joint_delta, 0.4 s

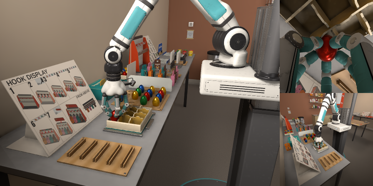R joints -23 36 111 0 33 -66, 513 192 74, 0 0 -100, 2 100 0, 29, tips 0 -22 146, 21 -7 146, 13 18 146, -13 18 146, -20 -7 146. Torso joints 694. Base. Camera 170 1031 467, 25 -91 -32, -96 -27 1

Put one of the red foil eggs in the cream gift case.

R500500500500500500509t500493500i504498500m502503500r498503500l496498500 B500500500
